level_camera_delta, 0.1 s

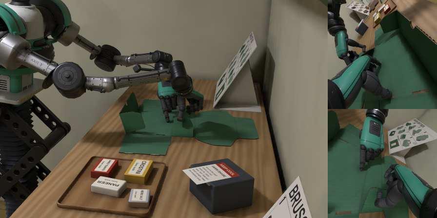R 88 491 1365, 3 100 5, 43 -6 90, 29, tips 17 17 107, 16 78 108, 6 44 74, -10 40 66, -21 39 60. L 18 519 1478, 10 99 0, -11 1 99, 60, tips 13 4 124, 14 -99 125, 6 -44 73, -10 -41 65, -21 -39 59. Base. Camera 533, 1 32 95, 100 -2 0

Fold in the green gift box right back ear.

R503523515500500500501t499498500i500499500m500500500r499500500l500500500 L500512502501500501498t502500500i501503501m500500499l500500500 B500500500
